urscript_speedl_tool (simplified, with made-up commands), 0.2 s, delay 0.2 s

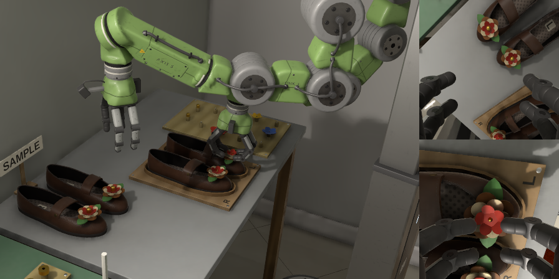R 108 824 1333, -5 100 2, 96 5 -29, 24, tips 18 -20 131, 18 20 130, -18 20 130, -18 -20 130. L -167 643 1108, 0 100 0, -41 0 91, 77, tips 18 47 147, 18 -47 147, -18 -47 147, -18 47 147. Base. Camera 883, 3 50 86, 100 -6 0

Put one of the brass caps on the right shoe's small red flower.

right: speedl(in_tool([0.001, 0.002, 0.002, 0.00, 0.00, 0.00]), a=5)
right: rq_move(204)
right: set_thumb([0.000, 0.000, 0.000])
right: set_index([0.000, 0.008, 0.006])
right: set_middle([0.000, 0.005, 0.002])
right: set_ring([0.000, -0.008, 0.005])
left: speedl(in_tool([0.000, 0.000, 0.000, 0.00, 0.00, 0.00]), a=5)
left: rq_move(97)
left: set_thumb([0.000, 0.000, 0.000])
left: set_index([0.000, 0.000, 0.000])
left: set_middle([0.000, 0.000, 0.000])
left: set_ring([0.000, 0.000, 0.000])
set_base([0.000, 0.000, 0.00])
